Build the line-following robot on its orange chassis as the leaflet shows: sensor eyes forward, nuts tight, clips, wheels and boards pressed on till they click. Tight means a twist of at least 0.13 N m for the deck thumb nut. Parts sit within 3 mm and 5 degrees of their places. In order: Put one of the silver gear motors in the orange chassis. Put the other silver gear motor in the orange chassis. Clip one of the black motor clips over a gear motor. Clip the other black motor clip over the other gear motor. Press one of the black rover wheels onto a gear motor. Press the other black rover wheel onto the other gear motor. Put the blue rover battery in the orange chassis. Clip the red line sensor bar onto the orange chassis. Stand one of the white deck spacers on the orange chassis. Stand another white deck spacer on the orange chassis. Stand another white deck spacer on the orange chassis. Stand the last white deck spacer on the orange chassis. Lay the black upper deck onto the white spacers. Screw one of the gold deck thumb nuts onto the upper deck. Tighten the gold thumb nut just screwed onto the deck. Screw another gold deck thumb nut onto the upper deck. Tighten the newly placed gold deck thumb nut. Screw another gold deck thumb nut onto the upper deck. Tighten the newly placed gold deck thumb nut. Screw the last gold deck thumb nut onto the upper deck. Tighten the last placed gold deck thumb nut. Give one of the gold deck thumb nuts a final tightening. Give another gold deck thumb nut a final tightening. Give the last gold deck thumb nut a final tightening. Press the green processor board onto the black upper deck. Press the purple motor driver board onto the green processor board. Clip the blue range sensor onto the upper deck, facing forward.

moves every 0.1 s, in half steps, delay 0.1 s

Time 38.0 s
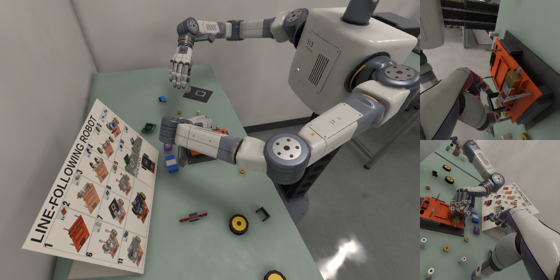C547 R480621442496594466488466407096t515488623i521606624m504606625r487607622l472604602e538603537 L495649400484571568403500477020t515478624i515431625m506455563r490457556l478458551e548598328

L508510497527496523500
L509512495526496520500e537542466
L503508497515498511500e523534488
L498506499507500503500
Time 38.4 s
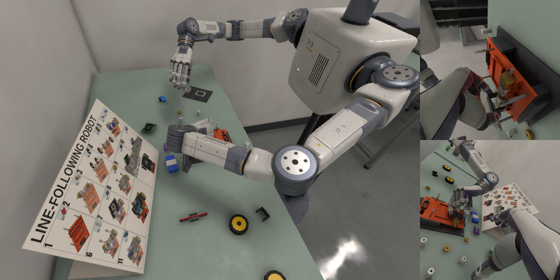C547 R480621442496594466488466407096t515488623i521606624m504606625r487607622l472604602e538603537 L496650400475559576404492474020t515478624i515431625m506455563r490457556l478458551e553603323

L494504499
L494504499501500492500
L495504498502500486500
L497502497503502488500
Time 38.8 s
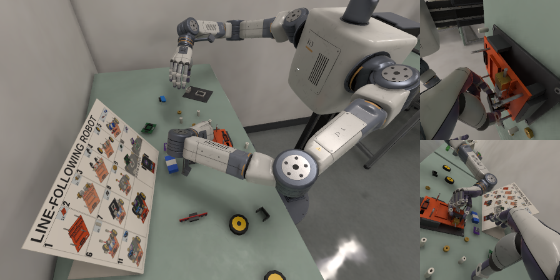C547 R480621442496594466487466407096t515488623i521606624m504606625r487607622l472604602e538602537 L495651400475557578404493474020t515478624i515430625m506455563r490457556l478458551e554606324

L499502493501502492500
L502500496500500496500e500510504
L501500498496500498500e503512503
L501500503486500496500
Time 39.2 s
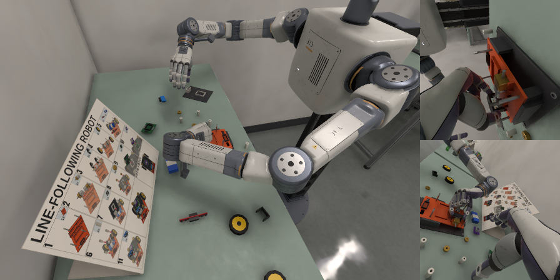C547 R480621442496594466487466407096t515488623i521606624m504606625r487607622l472604602e538603537 L495651399479557579403500475020t515478624i515430625m506455563r490457556l478458551e553607326

L499498506478500495500
L498500510478500495500
L499500508482500496500
L498500504490500498500
